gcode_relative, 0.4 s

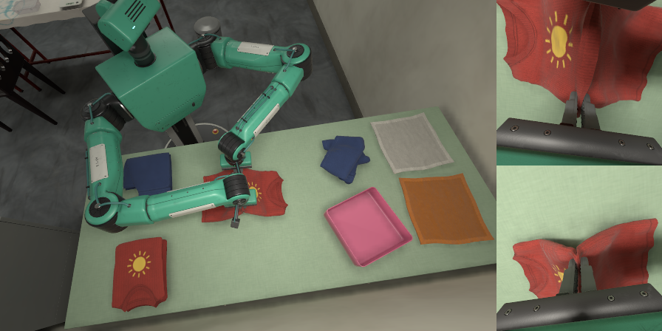R 637 -51 118, 0 0 -100, -58 -81 0, 6. L 519 27 119, 0 0 -100, -59 -81 0, 7. Base. Camera 840 -124 947, -35 22 -91, 64 76 -6

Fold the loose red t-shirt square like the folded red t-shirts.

T1 G91 G1 X-0.2 Y0.3 Z47.9 A0.0 B0.0 C0.0 S5.0
T2 G91 G1 X0.2 Y-0.1 Z47.6 A0.0 B0.0 C0.0 S5.0
